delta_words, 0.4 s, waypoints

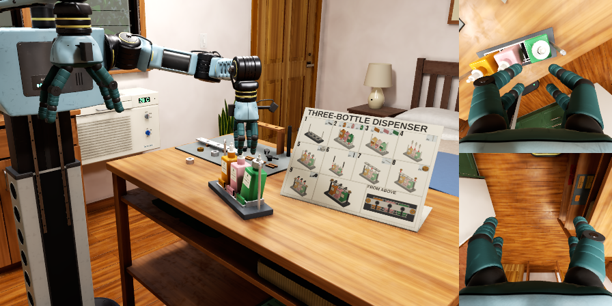R -275 165 777, 0 100 0, 74 0 67, 112, tips 19 -66 131, 19 66 131, -19 66 131, -19 -66 131. L 47 352 1154, 0 100 0, 13 0 -99, 39, tips 18 27 131, 19 -28 131, -19 -27 131, -19 27 131. Base. Camera 548, 0 31 95, 100 -1 0

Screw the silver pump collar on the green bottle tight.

R tipaway 0 L left 1 down 2 ccw 2t500500500i500500500m500500500r500500500 B500500500
